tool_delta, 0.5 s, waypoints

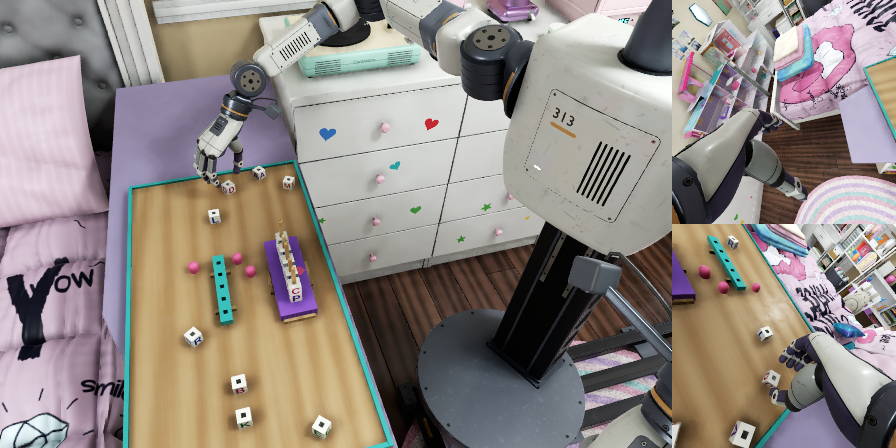R -243 740 869, 0 100 0, -69 0 -72, 42, tips 15 18 124, 21 75 126, 4 75 126, -13 76 122, -28 78 109. L 178 453 105, 0 100 0, 77 0 64, 96, tips 15 12 123, 21 -106 124, 4 -106 125, -13 -107 122, -28 -104 102. Base. Camera 1546, 1 72 70, 100 -1 0

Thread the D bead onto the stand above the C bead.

R501499519500500499476t500512500i500487500m500488500r500487500l500489500 L500500500 B500500500
